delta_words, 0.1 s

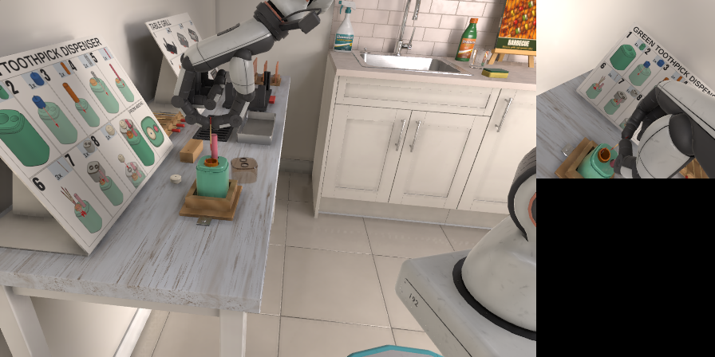R -90 233 598, -11 99 -2, -99 -11 -9, 0, tips 24 55 155, 26 76 157, 9 62 103, -14 57 92, -30 56 83. Camera 1208, 3 48 88, 100 -6 0

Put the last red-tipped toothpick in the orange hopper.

R down 5 tipaway 0t500501500i500500499m500500500r500500500l501500500
